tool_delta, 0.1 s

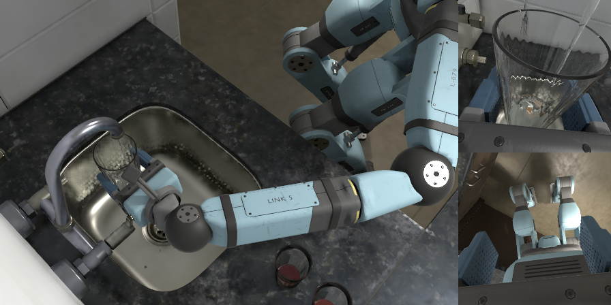R 42 538 1042, 0 100 0, -3 0 100, 94. L -171 771 417, -71 17 69, 69 -4 72, 63. Camera 974, 2 86 51, 100 -2 0

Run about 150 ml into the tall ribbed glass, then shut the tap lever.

R501497500500500500500 L498492493497500501490
